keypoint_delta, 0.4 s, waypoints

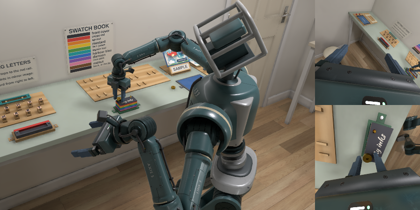R -138 871 1385, 1 100 0, 87 -1 -49, 36. L -176 619 746, -82 48 32, 26 -17 95, 110. Base. Camera 934, 4 54 84, 100 -7 0

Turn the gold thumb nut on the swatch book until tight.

R500501500495499455502499548 L500500500 B501500500
